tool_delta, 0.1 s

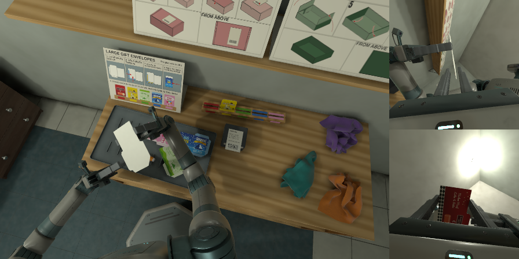R -241 759 261, -44 -75 -49, -77 60 -23, 94. L -276 827 171, 76 -60 23, -44 -75 -49, 24. Base. Camera 1131, 1 93 36, 100 -1 0

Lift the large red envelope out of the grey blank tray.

R500500500500500500498 L501500523500500500500
